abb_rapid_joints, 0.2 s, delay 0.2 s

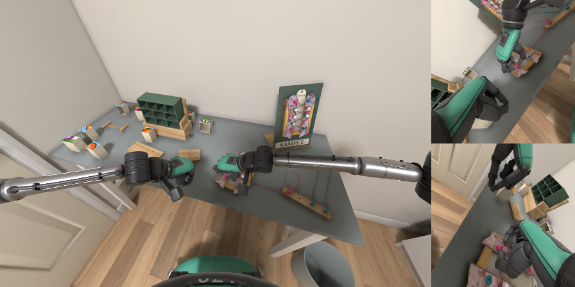R joints 75 48 -101 112 49 -34 18, 431 -41 21, 12 -1 -99, 48 88 5, 9, tips 18 30 107, 18 64 108, 6 43 74, -10 40 63, -21 39 58. L joints 67 64 -89 133 39 -52 44, 377 100 72, 0 0 -100, -79 61 0, 0, tips 14 -41 123, 18 -52 126, 6 -44 68, -10 -42 60, -22 -40 54. Torso joints 282. Base. Head 0 41. Camera 121 0 538, 69 0 -72, 0 -100 0
T_ROB_R: MoveAbsJ [75.5,47.6,-101.4,112.2,49.0,-34.3,17.8], vmax, fine, tool0;
T_ROB_R: g_MoveTo 8.6;
T_ROB_R: Set_thumb [17.8,30.0,107.4];
T_ROB_R: Set_index [17.8,64.0,108.1];
T_ROB_R: Set_middle [6.2,43.2,74.0];
T_ROB_R: Set_ring [-9.7,40.5,62.7];
T_ROB_R: Set_little [-21.4,39.0,58.5];
T_ROB_L: MoveAbsJ [66.9,63.9,-88.8,133.0,39.2,-51.8,44.0], vmax, fine, tool0;
T_ROB_L: g_MoveTo 0.0;
T_ROB_L: Set_thumb [13.5,-40.8,123.4];
T_ROB_L: Set_index [18.0,-51.7,125.7];
T_ROB_L: Set_middle [6.1,-43.9,67.9];
T_ROB_L: Set_ring [-9.9,-41.6,60.0];
T_ROB_L: Set_little [-21.8,-40.3,54.3];
Set_torso [282.1];
Set_base [0.0,0.0,0.0];
Set_head [0.0,41.3];

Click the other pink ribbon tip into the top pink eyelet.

T_ROB_R: MoveAbsJ [76.9,48.3,-100.8,113.7,50.6,-35.6,17.3], vmax, fine, tool0;
T_ROB_R: g_MoveTo 7.3;
T_ROB_R: Set_thumb [17.9,30.6,106.6];
T_ROB_R: Set_index [18.4,64.0,108.1];
T_ROB_R: Set_middle [6.4,43.4,73.8];
T_ROB_R: Set_ring [-9.7,40.5,65.7];
T_ROB_R: Set_little [-21.5,39.4,59.6];
T_ROB_L: MoveAbsJ [66.9,63.9,-88.8,132.9,39.2,-51.7,44.0], vmax, fine, tool0;
T_ROB_L: g_MoveTo 0.1;
T_ROB_L: Set_thumb [14.4,-44.3,121.8];
T_ROB_L: Set_index [17.7,-48.2,124.7];
T_ROB_L: Set_middle [6.1,-43.9,68.0];
T_ROB_L: Set_ring [-10.0,-41.6,60.2];
T_ROB_L: Set_little [-21.4,-40.9,53.8];
Set_base [-0.1,0.0,0.0];
